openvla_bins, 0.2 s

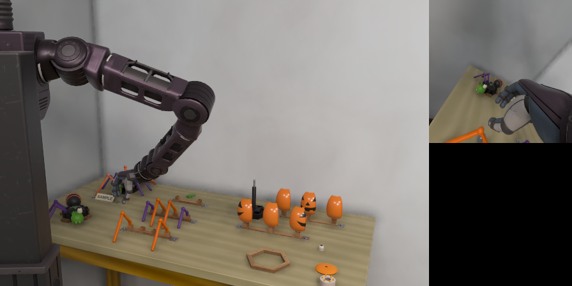R -292 167 1335, -32 89 31, -67 -45 59, 27, tips 13 19 104, 20 59 105, 5 59 105, -8 33 55, -18 33 50. Base. Camera 611, 0 -97 -24

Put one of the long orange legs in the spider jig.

162 133 111 139 113 126 85 128 128 128 128 128 128 128 128 128 128 128 128 128 128 128 128 128 128
